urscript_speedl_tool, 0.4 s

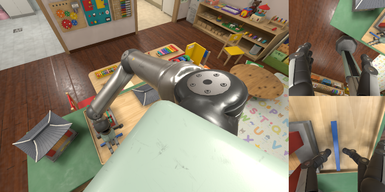R -208 802 252, 0 100 -1, 52 -1 -85, 30, tips 0 -25 145, 23 102 130, 0 23 147, -23 101 130. L -440 391 -94, 0 100 0, 57 0 82, 126, tips 0 76 145, 23 -74 147, 0 -74 147, -23 -74 147. Base. Head -55 53. Camera 834, 0 80 60, 100 0 0

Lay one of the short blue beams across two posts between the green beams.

speedl(in_tool([-0.001, 0.000, 0.009, 0.00, 0.00, 0.00]), a=5) # right
rq_move(201) # right
set_thumb([0.000, 0.008, 0.000]) # right
set_index([0.000, 0.000, 0.000]) # right
set_middle([0.000, -0.010, 0.000]) # right
set_ring([0.000, 0.000, 0.000]) # right
speedl(in_tool([0.000, 0.000, 0.000, 0.00, 0.00, 0.00]), a=5) # left
rq_move(0) # left
set_thumb([0.000, 0.000, 0.000]) # left
set_index([0.000, 0.000, 0.000]) # left
set_middle([0.000, 0.000, 0.000]) # left
set_ring([0.000, 0.000, 0.000]) # left
set_base([0.000, 0.000, 0.000])
set_head([0.00, 0.00])
